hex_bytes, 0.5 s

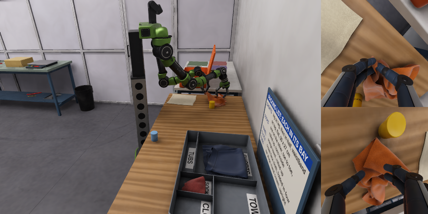R 531 759 1816, -23 97 9, -93 -24 29, 41, tips 0 -30 146, 12 28 147, -12 29 147. L 416 763 1963, 8 100 3, 94 -9 33, 0, tips 0 11 145, 12 -5 147, -12 -5 147. Base. Camera 849, -2 42 91, 100 5 0

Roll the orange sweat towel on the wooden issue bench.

81B80E8247797F88E4ADC800800800800800800800800800800800800800800800FFF800800800800800800800800800800800800
